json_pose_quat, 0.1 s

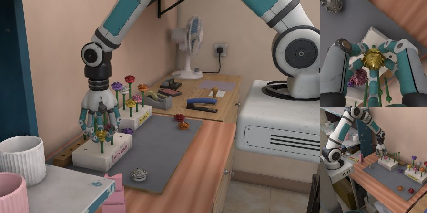R 589 34 119, 0 0 -100, 95 -32 0, 43, tips 0 -30 146, 28 -9 145, 18 24 146, -17 23 146, -28 -9 145. Base. Camera 102 824 521, 33 -89 -32, -94 -35 1
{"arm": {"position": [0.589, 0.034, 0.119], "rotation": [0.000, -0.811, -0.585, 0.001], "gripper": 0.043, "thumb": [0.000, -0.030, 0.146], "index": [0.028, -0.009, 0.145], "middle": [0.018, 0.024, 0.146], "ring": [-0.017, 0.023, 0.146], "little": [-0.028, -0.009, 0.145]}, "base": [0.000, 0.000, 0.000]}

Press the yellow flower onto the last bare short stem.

{"arm": {"position": [0.589, 0.034, 0.120], "gripper": 0.044, "index": [0.029, -0.009, 0.145], "middle": [0.017, 0.025, 0.145], "ring": [-0.018, 0.023, 0.146], "little": [-0.027, -0.010, 0.145]}}
